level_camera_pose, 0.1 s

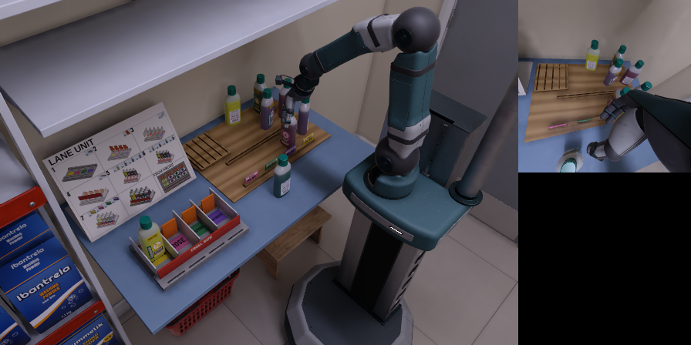R 94 910 1094, -23 88 -41, -2 41 91, 47, tips 15 16 124, 21 78 125, 4 78 125. Base. Camera 2022, 1 72 69, 100 -1 0
R524728524477588459498541591047t500500500i500500500m500500500 B500500500

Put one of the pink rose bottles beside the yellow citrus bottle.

R524733524477588459498541591047
